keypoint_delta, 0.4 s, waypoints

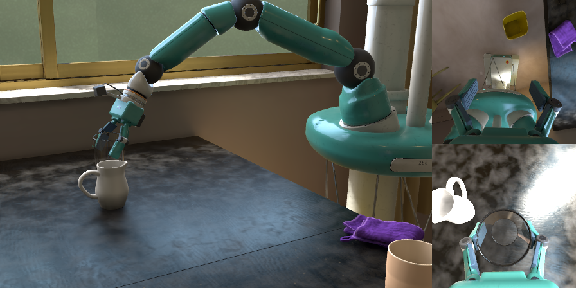R -271 360 1240, -44 82 -37, -63 0 77, 74. L 603 170 1060, 0 100 0, -99 0 -15, 96. Camera 455, 0 27 96, 100 -1 0

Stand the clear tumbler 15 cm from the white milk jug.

R459530500491500507505500493 L500500500
